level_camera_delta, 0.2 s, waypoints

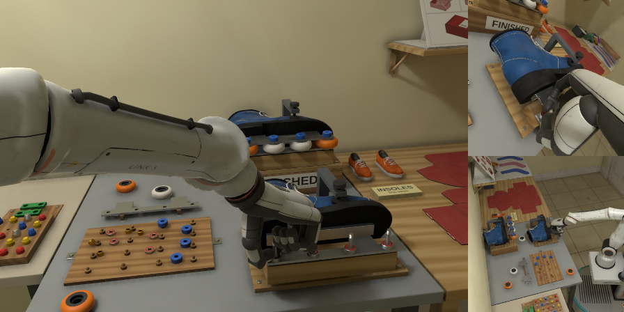R 56 455 594, 1 100 0, 80 -1 60, 0, tips 24 52 150, 29 80 151, 9 62 98, -14 57 88, -30 57 79. Base. Camera 516, -2 38 93, 100 5 0

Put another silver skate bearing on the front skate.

R500501500500500500502t500498500i500502501m500500500r500500500l500500500 B500500500
